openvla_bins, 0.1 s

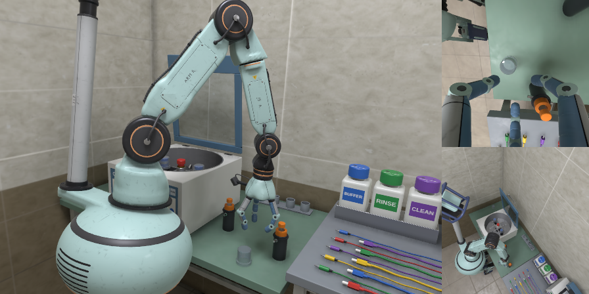R 107 236 967, -11 97 22, 87 -1 50, 62, tips 0 -39 146, 34 19 147, -34 19 147. Base. Camera 1296, 4 -97 -24

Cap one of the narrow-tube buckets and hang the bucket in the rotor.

121 139 129 126 140 132 111 128 128 128 128 128 128 128 128 128 128 128 128
